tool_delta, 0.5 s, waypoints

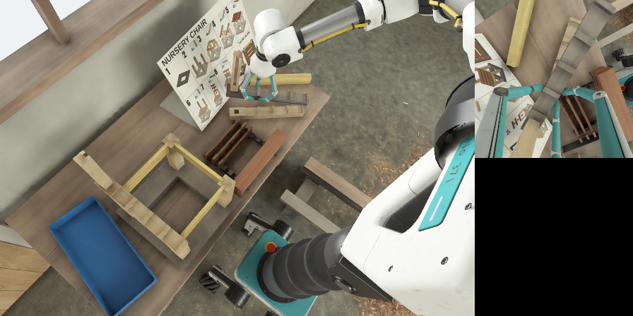R 133 871 611, 1 100 1, -9 1 -100, 32, tips 0 -30 199, 13 14 197, -13 14 197. Base. Camera 966, 7 92 40, 100 -8 0

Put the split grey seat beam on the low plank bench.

R557420579501500478485t500517495i493490496m507490496 B500500500
